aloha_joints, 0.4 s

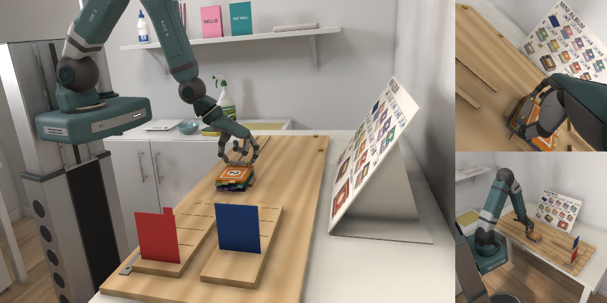R joints -20 32 133 -21 4, 473 168 68, -4 3 -100, 96 28 -3, 42, tips 15 9 118, 15 88 118, 6 45 63. Torso joints 723. Base. Camera 992 -650 414, -53 79 -31, 84 53 -9
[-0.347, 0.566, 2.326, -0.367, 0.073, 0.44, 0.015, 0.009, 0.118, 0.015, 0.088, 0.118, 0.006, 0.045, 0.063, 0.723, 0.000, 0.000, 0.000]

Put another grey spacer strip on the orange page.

[-0.348, 0.595, 2.320, -0.391, 0.074, 0.28, 0.015, 0.016, 0.117, 0.016, 0.077, 0.118, 0.006, 0.045, 0.062, 0.723, 0.000, 0.000, 0.000]
